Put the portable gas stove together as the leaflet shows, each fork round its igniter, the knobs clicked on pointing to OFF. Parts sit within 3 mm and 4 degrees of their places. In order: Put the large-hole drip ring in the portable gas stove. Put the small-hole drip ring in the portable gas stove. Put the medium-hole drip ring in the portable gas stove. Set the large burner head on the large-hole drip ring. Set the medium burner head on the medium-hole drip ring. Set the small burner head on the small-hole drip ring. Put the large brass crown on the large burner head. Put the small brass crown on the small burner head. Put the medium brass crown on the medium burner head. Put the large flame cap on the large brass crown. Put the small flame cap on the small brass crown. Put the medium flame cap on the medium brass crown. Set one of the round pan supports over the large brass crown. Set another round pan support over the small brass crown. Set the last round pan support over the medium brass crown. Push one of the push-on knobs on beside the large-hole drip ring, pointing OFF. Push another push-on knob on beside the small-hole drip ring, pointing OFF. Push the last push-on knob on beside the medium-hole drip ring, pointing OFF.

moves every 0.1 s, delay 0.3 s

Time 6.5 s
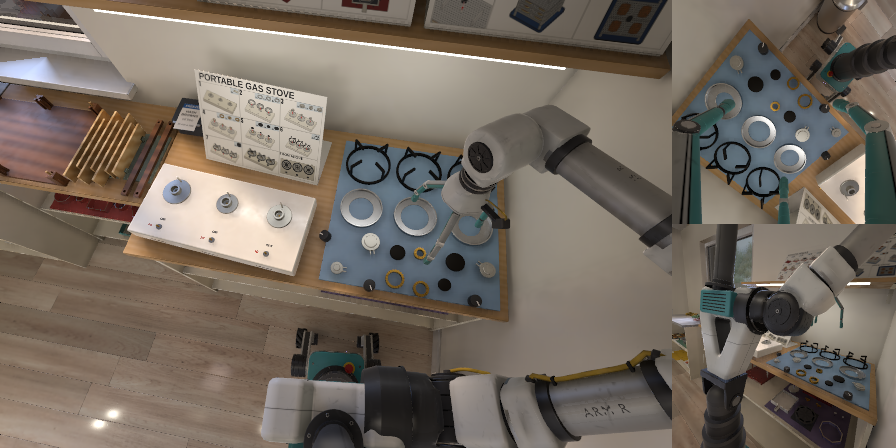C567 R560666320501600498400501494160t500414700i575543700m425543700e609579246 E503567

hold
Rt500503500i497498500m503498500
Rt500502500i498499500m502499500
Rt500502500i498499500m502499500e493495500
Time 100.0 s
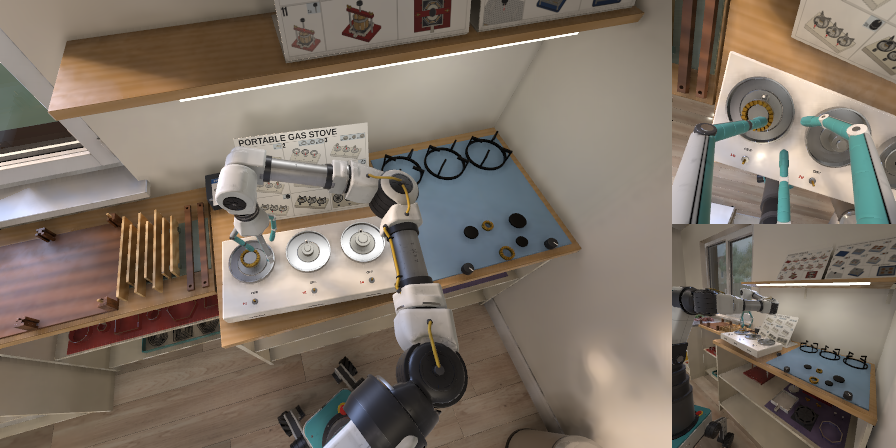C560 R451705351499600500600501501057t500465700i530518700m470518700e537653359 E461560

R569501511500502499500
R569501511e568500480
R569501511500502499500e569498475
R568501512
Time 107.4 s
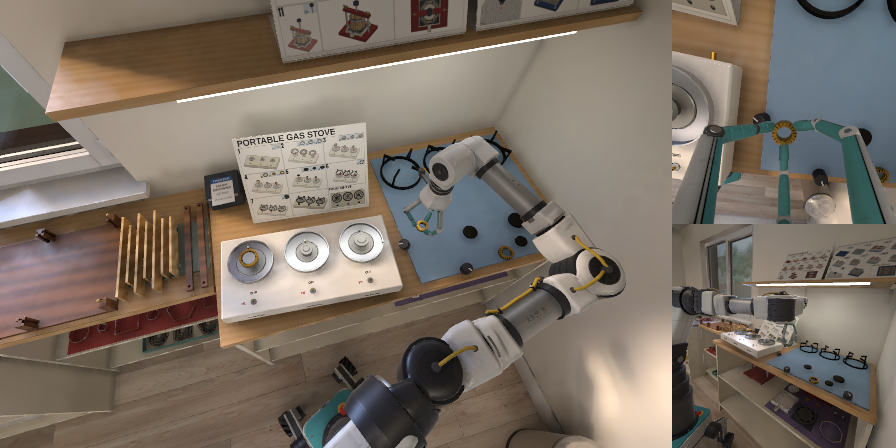C560 R565714373500600500599500485031t500478698i520511698m481511698e625651306 E461560

R432488485
R432490485
R431492484i480490493m520490493
R431494484
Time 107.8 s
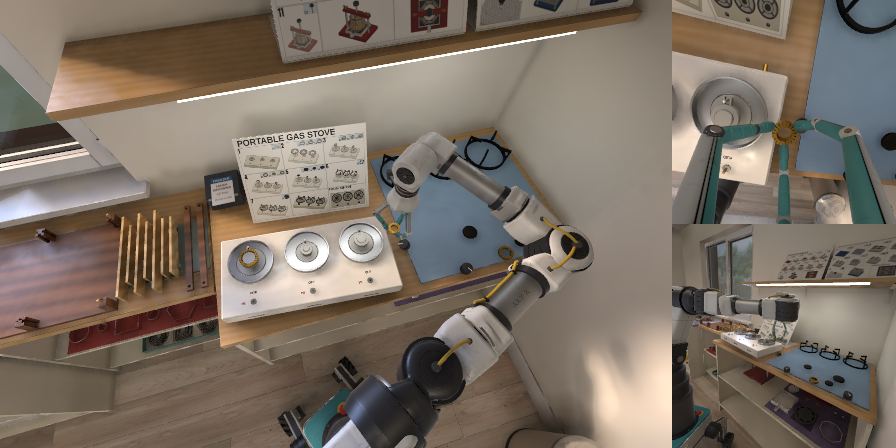C560 R542710369500600500599499485031t500478698i520511698m481511698e617652320 E461560

R431495484
R431496485
R431496485e443502535
R431496485e442499531
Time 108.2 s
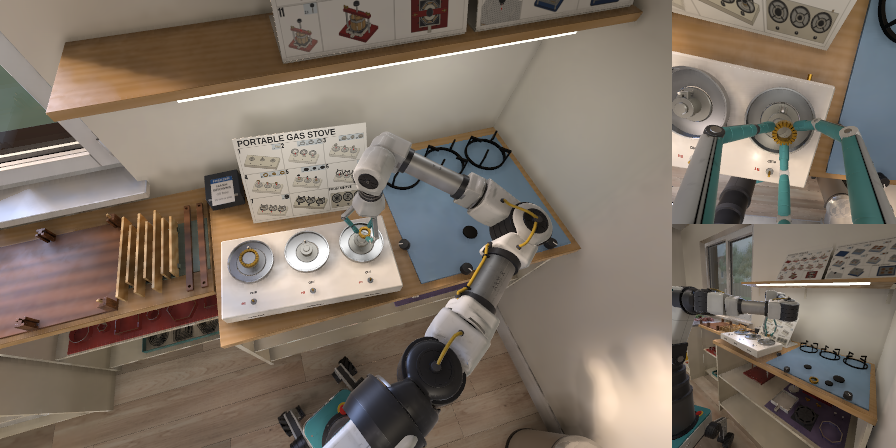C560 R518708364500600499599500485031t500479698i520511699m481511698e603654335 E461560

R433495485
R437495485
R448497487
R461497490
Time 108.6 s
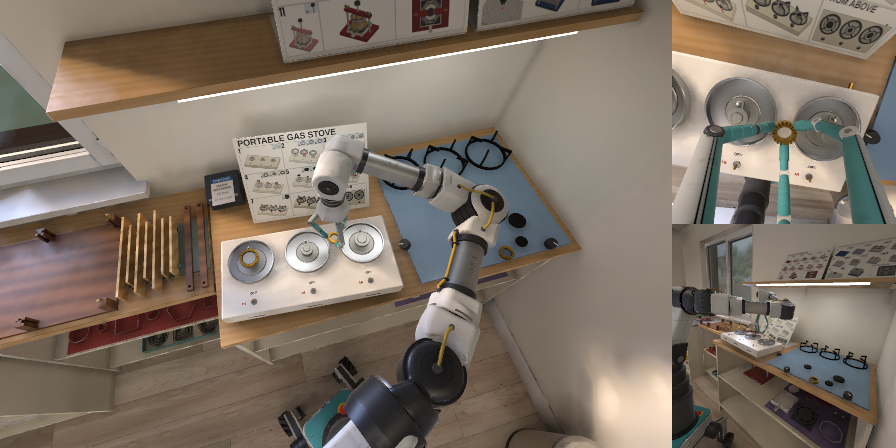C560 R495707359500600499599499485031t500479698i520511699m481511698e583654348 E461560

R477498494
hold
R497498498
hold
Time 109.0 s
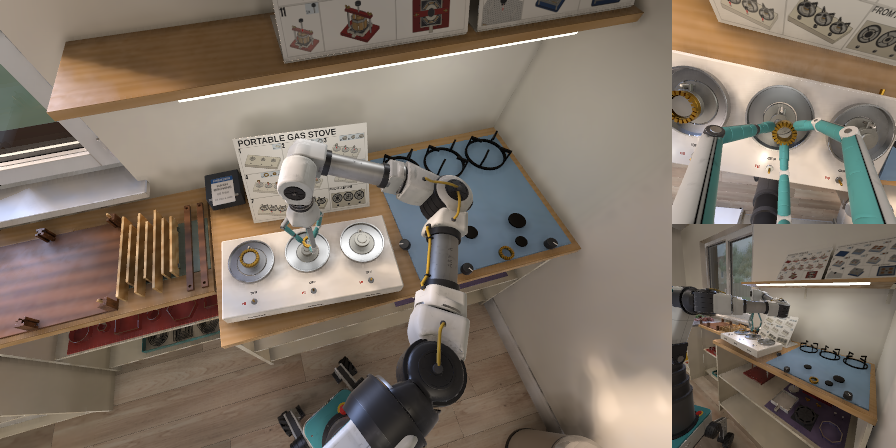C560 R478707356501600499599499486031t500479698i520511699m481511698e566654355 E461560

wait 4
R501499498
hold
hold
hold
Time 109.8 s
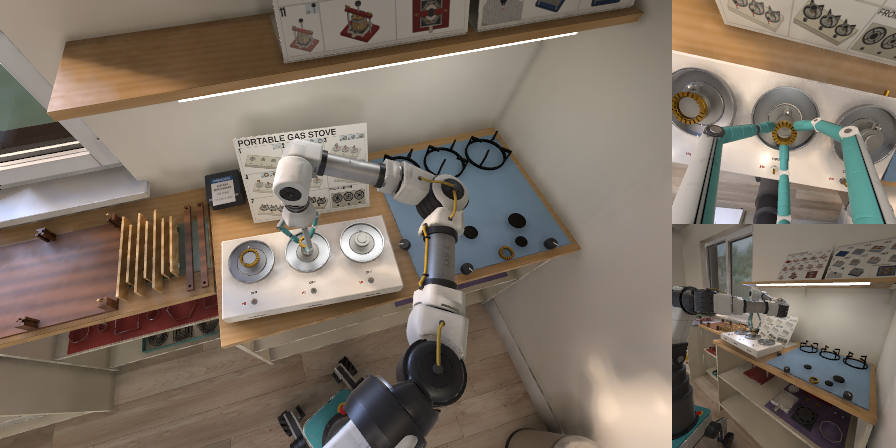C560 R477706356500600499599500485031t500479698i520511699m481511698e563654356 E461560

hold
R500506498t500512497i479490493m520489493
R500514497501500500500
R500519497
R500519498
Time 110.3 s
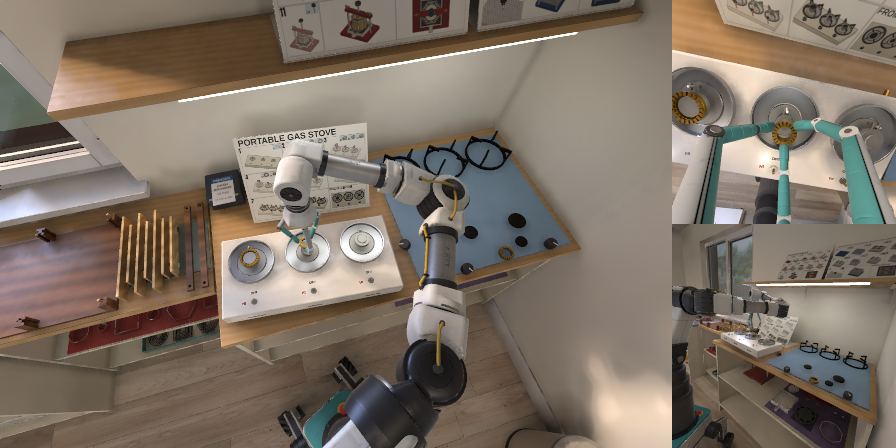C560 R477706356500600499599500485031t500479698i520511699m481511698e563654356 E461560

R500515498
R500511498
R500506498
hold
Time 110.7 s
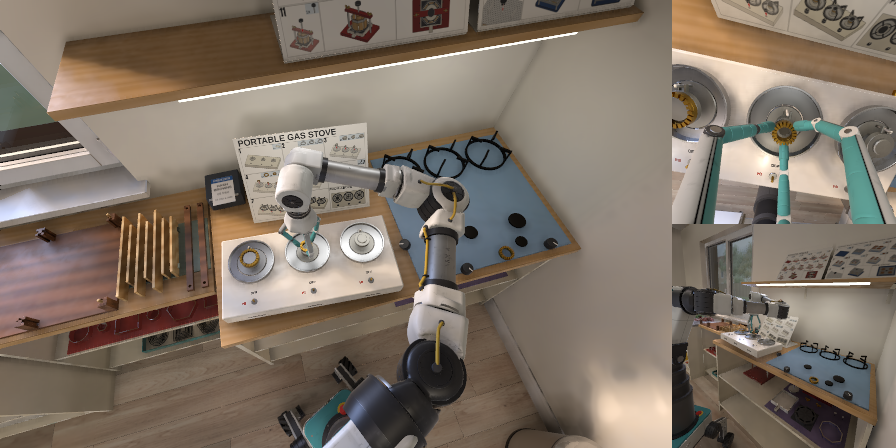C560 R477713356500600500599500485031t500478698i519512699m481511698e564657356 E461560

hold
hold
hold
Rt500510498i484492495m516492495
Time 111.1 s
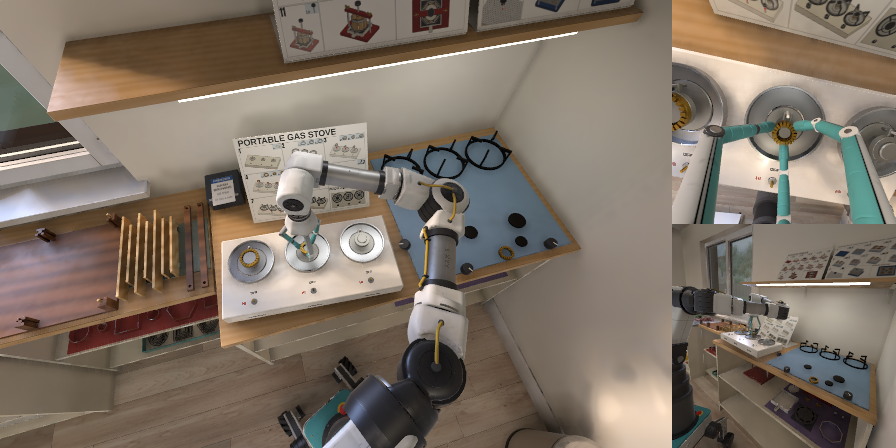C560 R477715356500600500599500485031t500478698i519512698m481511698e565658356 E461560

Rt500503500i495497499m505497499
Rt500499500i501500500m499500500
Ri501501500m499501500
Rt500498500i501501500m499501500
Rt500498500i502501500m499501500
Rt500497500i502501500m498501500
hold
Rt500498500i502501500m498501500
Rt500498500m498501500
R500497499t500498501
R500487499i501501501m499501501
R503476499t500496501i504502501m497502501
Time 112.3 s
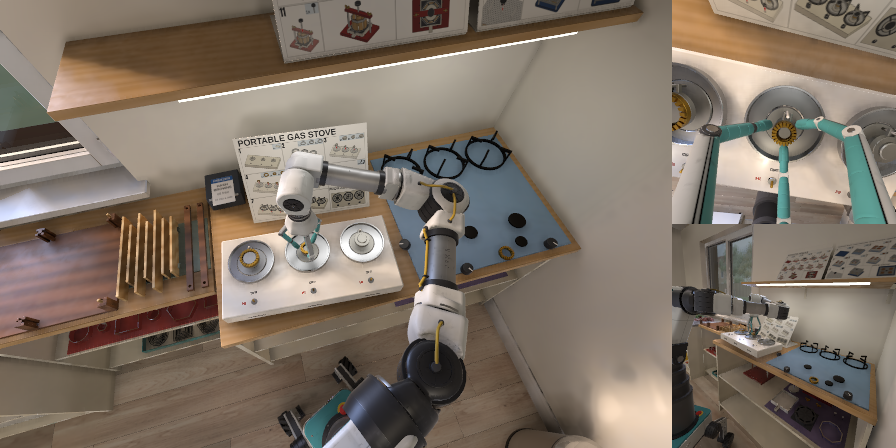C560 R477715356500600500599500485042t500473699i524514699m476513699e565658355 E461560

R518471499t500495500i505503500m495503500
R537473499t500495500
R555484500500501499500
R565493500
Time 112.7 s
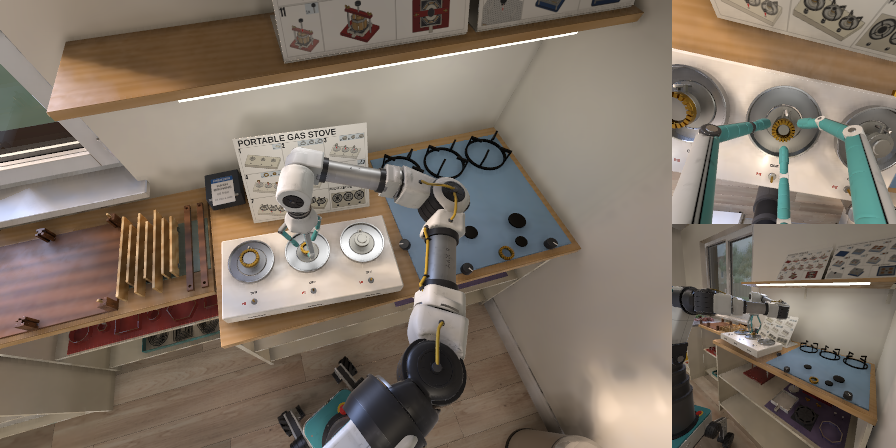C560 R478711356500600500599500485048t500469700i527516700m474515700e565657355 E461560

R568501500
R570503500
R569503500
R569503500500501500500
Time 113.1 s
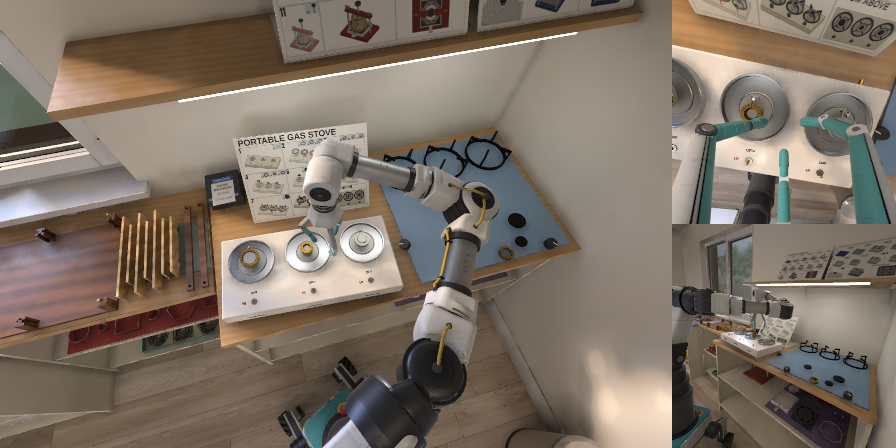C560 R496706356500600500599500485056t500466700i529517699m470517699e579655351 E461560

R569504500
R570505500
R569506500e551495443
R569506500
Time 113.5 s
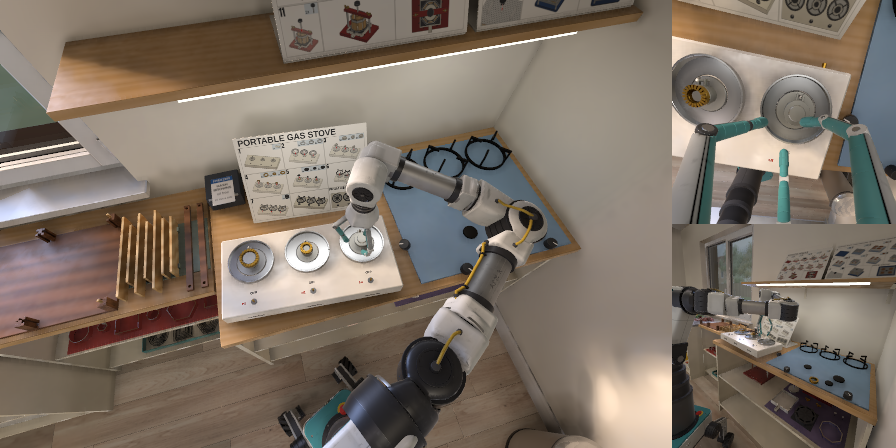C560 R519708356500600500599500484056t500466700i530517699m470517699e601654337 E461560

R568507500
R569508500
R569510500500501499500e529497443
R569510501
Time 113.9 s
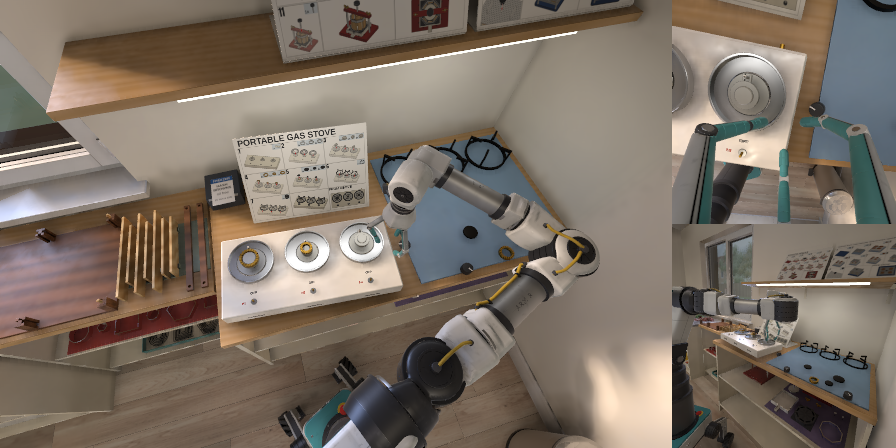C560 R543710357500600500599500484056t500466700i530517699m470517699e619651317 E461560

R569511501
R569511501
R569511500e512498455
R569511500e509501460
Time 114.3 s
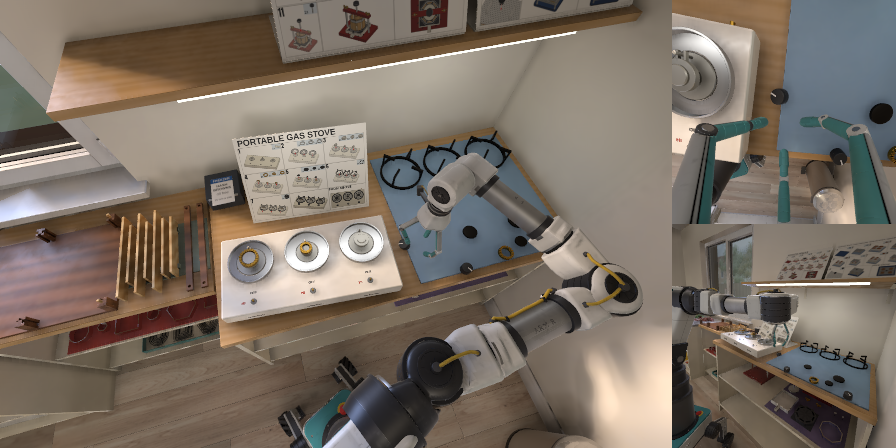C560 R566714357500600500599500483056t500466700i530517699m470517699e629650298 E461560

R569511500e507504465
R569510500
R568510500
R569511500500501500500e503502479
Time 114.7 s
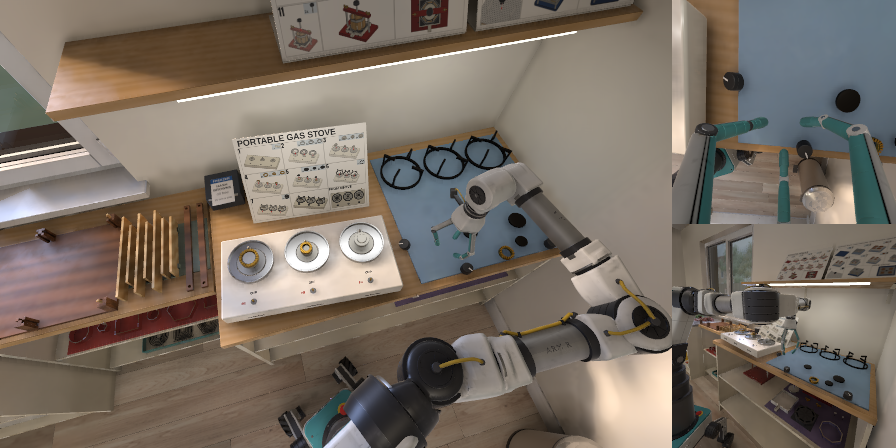C560 R590718358500600500599500483056t500466700i530517699m470517699e634649281 E461560

R569511501e502504485
R568511501501501499500e501505490
R563510501e500504496
R556509500e500504499
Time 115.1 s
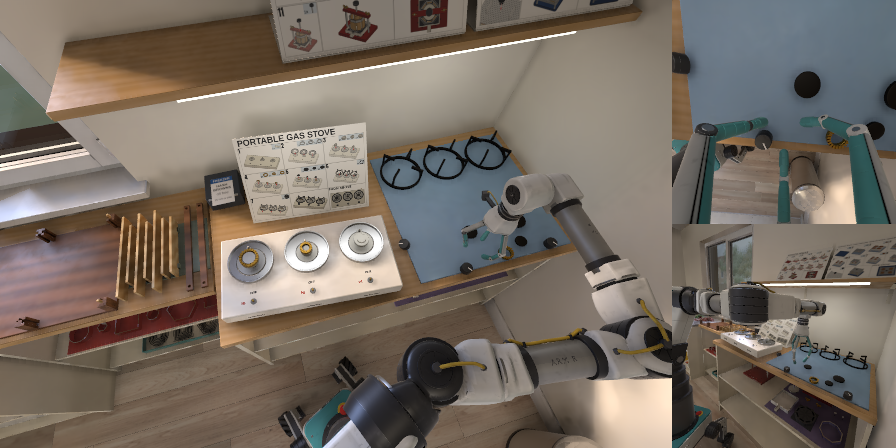C560 R614722358500600500598500483056t500466700i530517699m470517699e635650272 E461560

R543506500e500504502
R530504500
R515501499
hold
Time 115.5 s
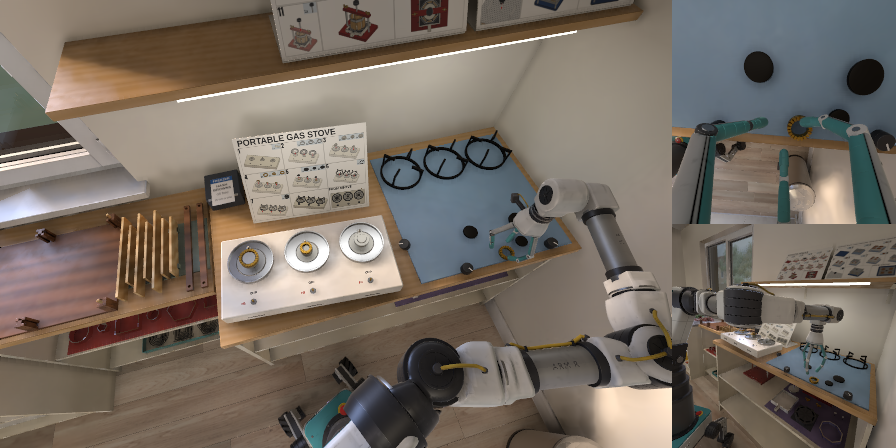C560 R635726358500600500598500482056t500466700i530517699m470517699e636651268 E461560

hold
hold
hold
hold
hold
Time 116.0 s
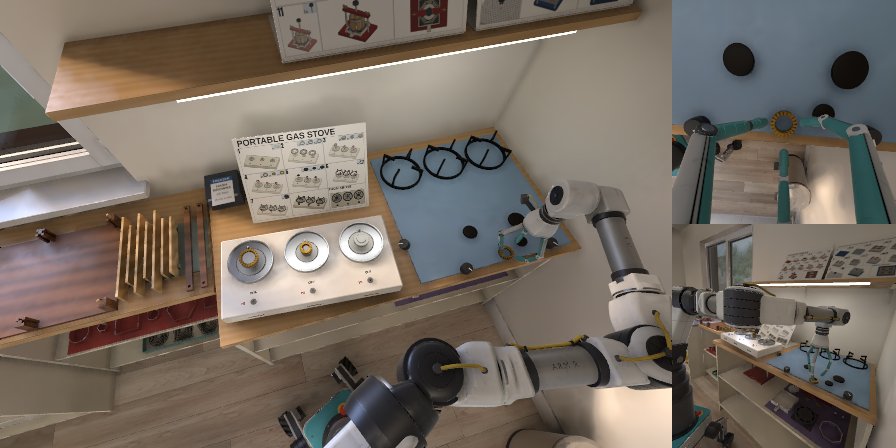C560 R641727358500600501598500482056t500466700i530517699m470517699e635651268 E461560

R499499500
R498499500
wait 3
R499509500499500501500
R499519501
R499524501
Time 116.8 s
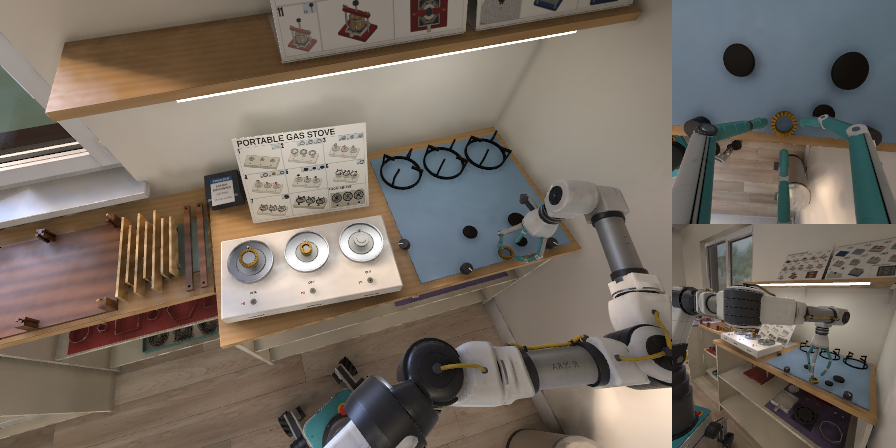C560 R640727359501600501598500482056t500466700i530517699m470517699e635651268 E461560

R499522501
R499514500
hold
R499501499
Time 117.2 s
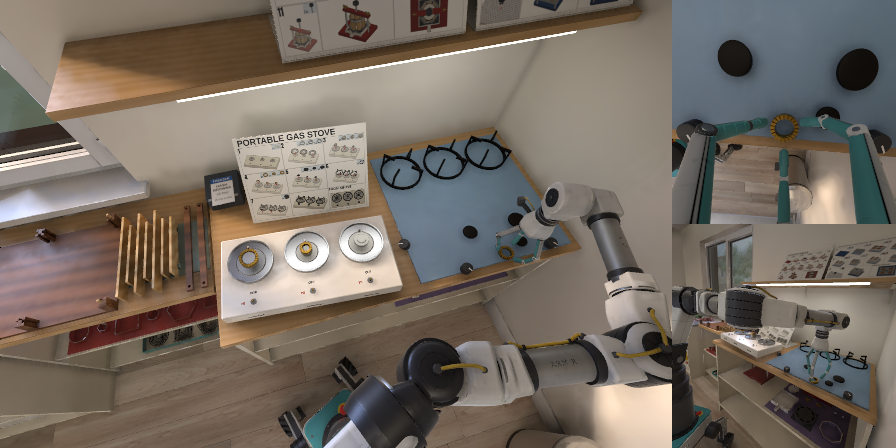C560 R640732359500600500598500482056t500466700i530517699m470517699e635652269 E461560

Rt500503500i498499501m502499501
Rt500509500i493496501m507496501
Rt500502500i499499500m501499500
Rt500508498i489493497m510494497
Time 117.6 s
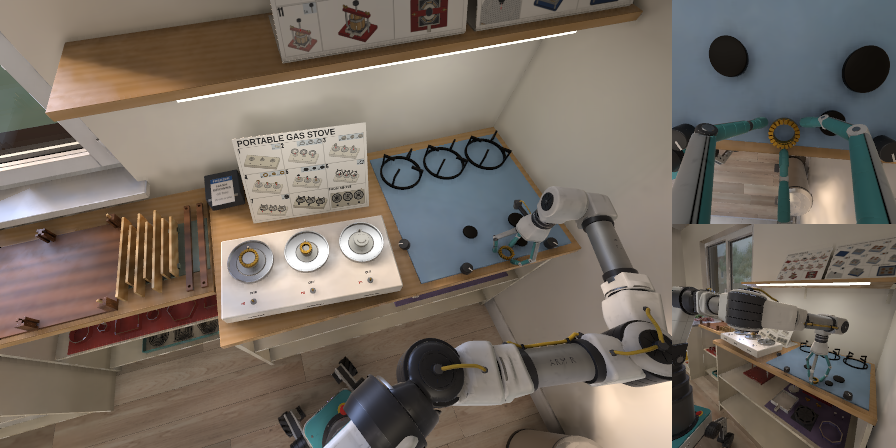C560 R640736359500600500598500482056t500466700i529517699m470517699e635653270 E461560

Rt500513496i480488494m517490494
Rt500518495i477487493m522488493
Rt500516496i480489495
hold
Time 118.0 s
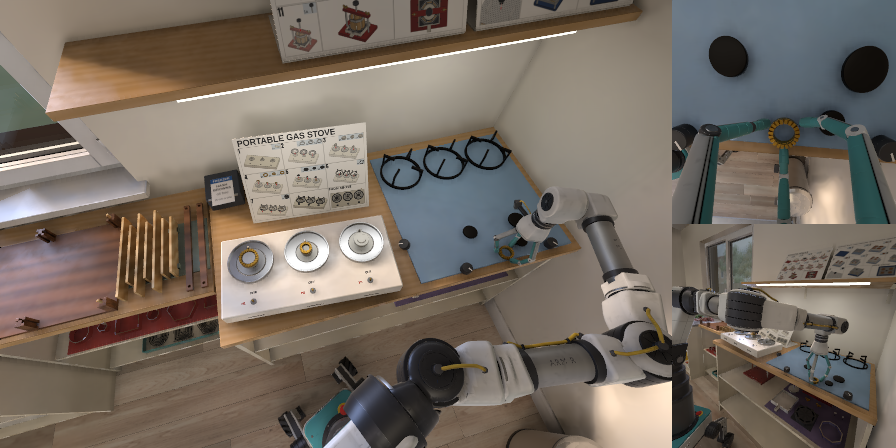C560 R641736359500600500598500482047t500471699i527516699m474515699e635653269 E461560

Ri481488494m520488494
hold
hold
R498487499e500502504
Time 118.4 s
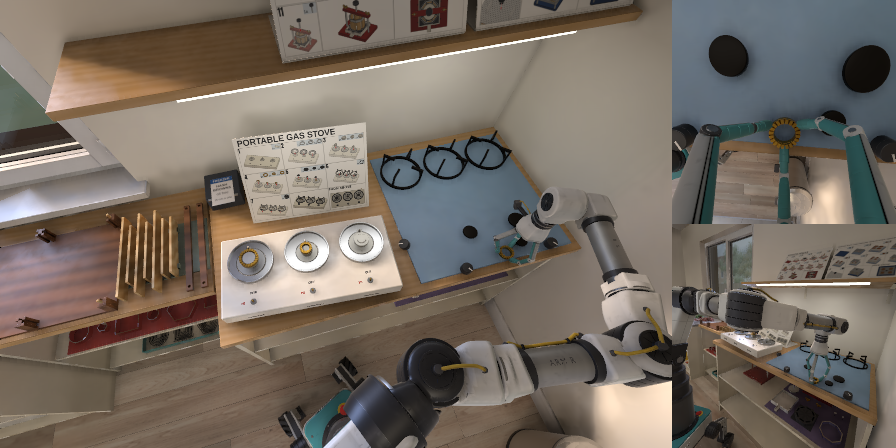C560 R640736359500600500598500482041t500474698i524514699m477514699e635653269 E461560

R495476499e500498503
R479468500e500495504
R462469500e499493506
R445474501e499494508
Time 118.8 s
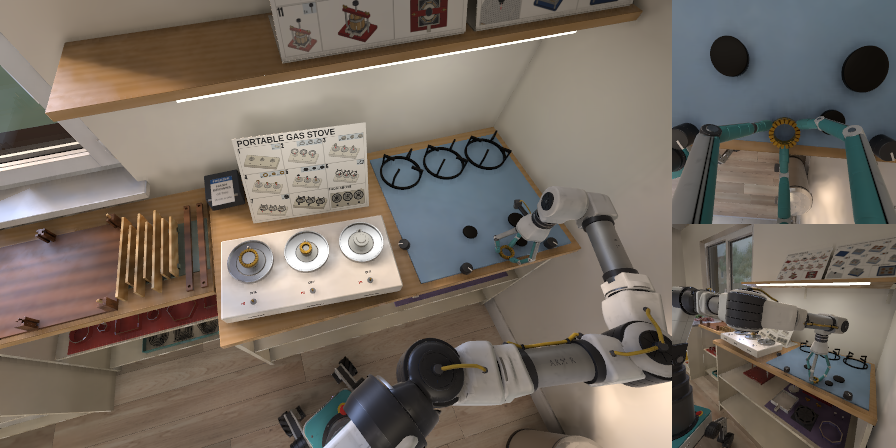C560 R640734359500600500598500482041t500474698i524514699m477514699e635653269 E461560

R437481501e498496514
R433484501e498498517
R432486501e497498522
R431487501i480489494m519487494e497500524
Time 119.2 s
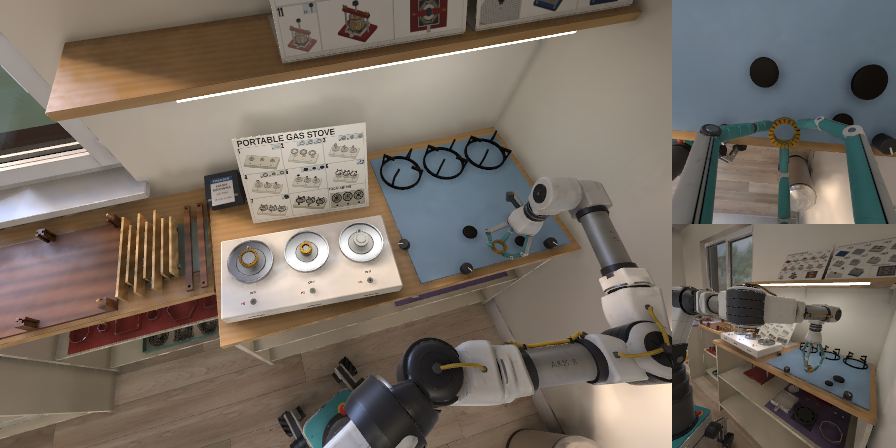C560 R627725360500600500598500482041t500474698i524514699m477514699e635651269 E461560

R431487501e495500530
R432487501e494500532
R432487501e492501536
R432487501e491501538
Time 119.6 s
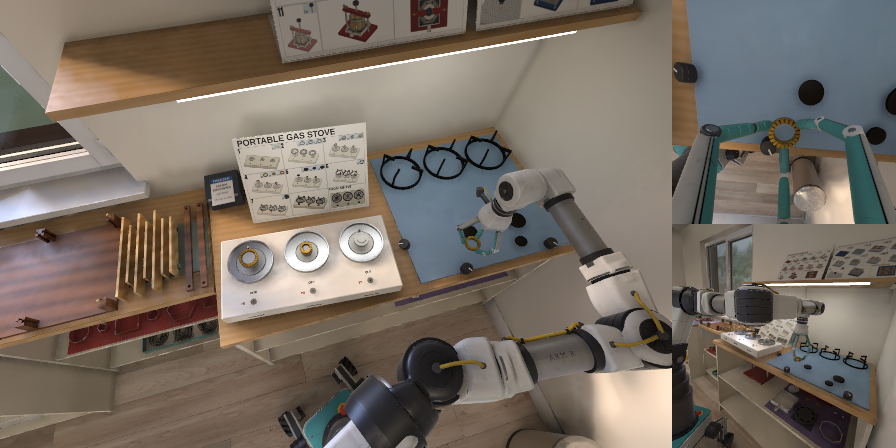C560 R604720361500600500598500482041t500474698i523514699m476513699e635650275 E461560

R432487500e488502542
R432487500e485501545
R432487500t500514497i482487494e481504549
R432487501
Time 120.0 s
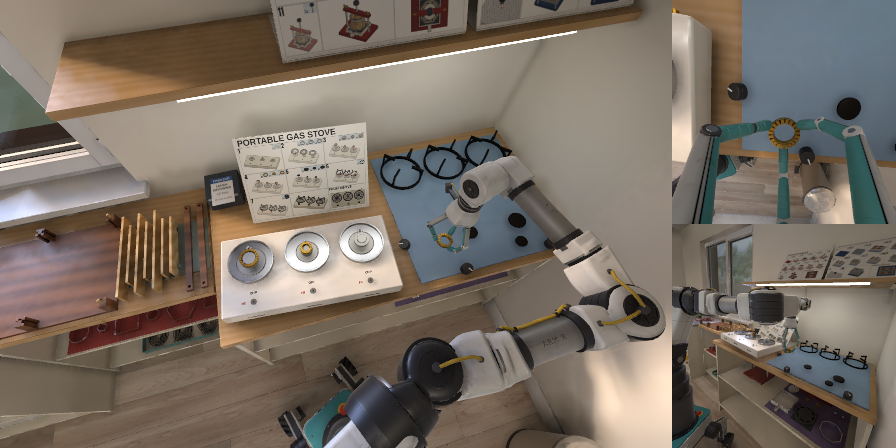C560 R584717361500600500598500482041t500474698i523515699m476513699e633650286 E461560

R432486501m521489494
R432487500
R432487500
R433487500
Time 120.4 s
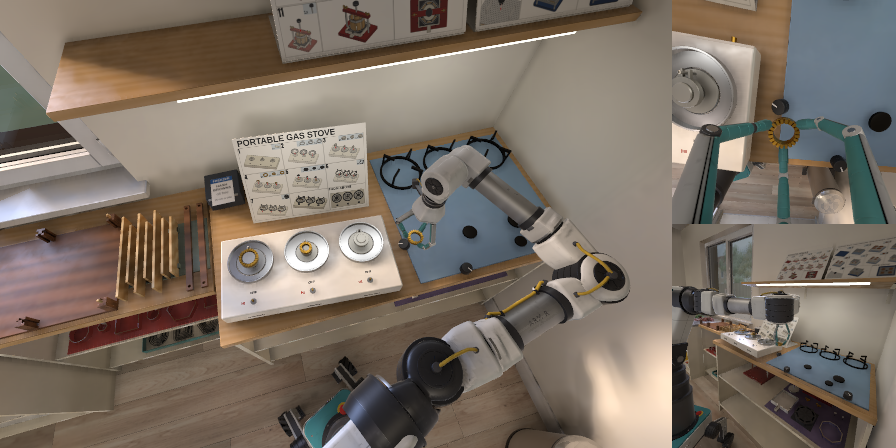C560 R558713363500600500598500482041t500473699i523514699m476513699e626651304 E461560

R434488500
R441489500
R451491500t500515496i480489494m519488494
R469493499
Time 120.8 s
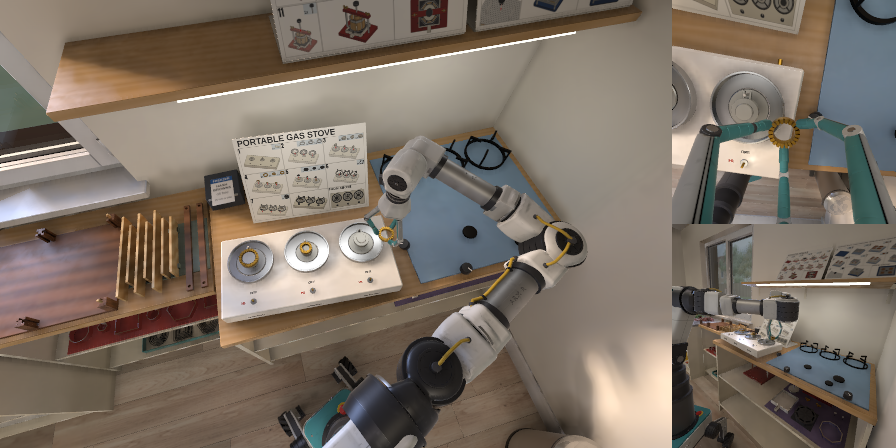C560 R535709364500600500598500482041t500473699i524513699m477513699e615652322 E461560

R485496498
hold
hold
hold
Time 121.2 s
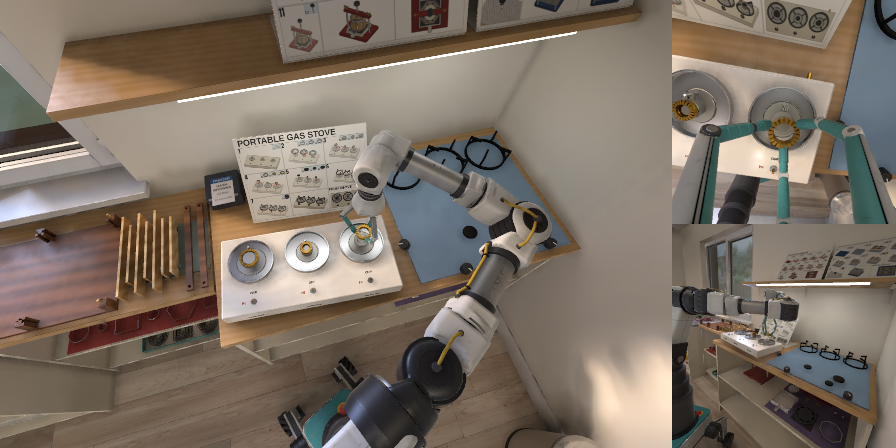C560 R520706364500600499598500482041t500473699i523514699m476513699e603653336 E461560

hold
hold
hold
R501499498
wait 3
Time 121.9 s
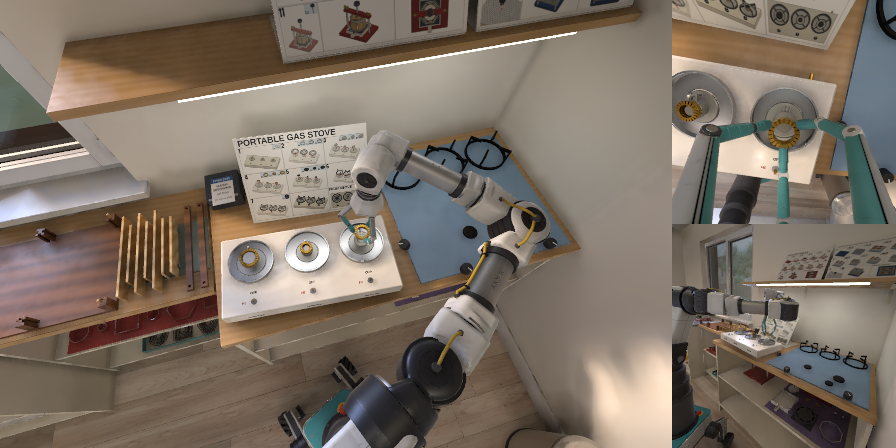C560 R520706364500600500598500482041t500473699i523514699m476513699e602653336 E461560

hold
R499506498
R499514498
R499519497501500499500i481488493m520489493
R500518498
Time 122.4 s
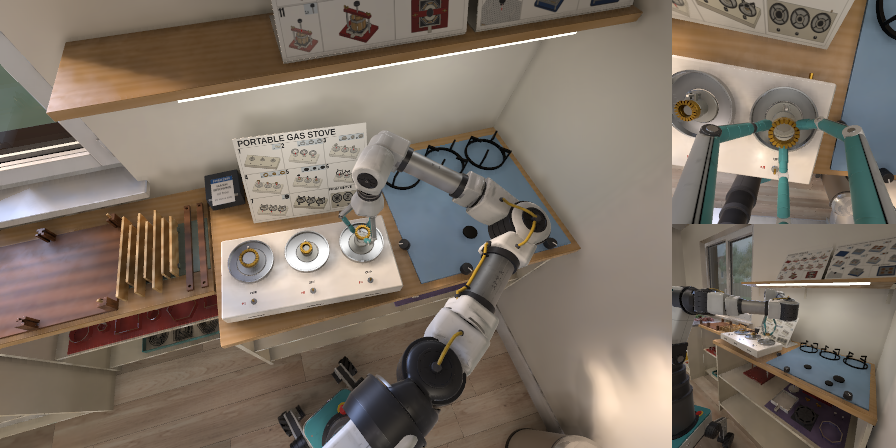C560 R520707364500600500598500482041t500473699i523514699m476513699e602653336 E461560

R500514498
R500511498
hold
R499502498
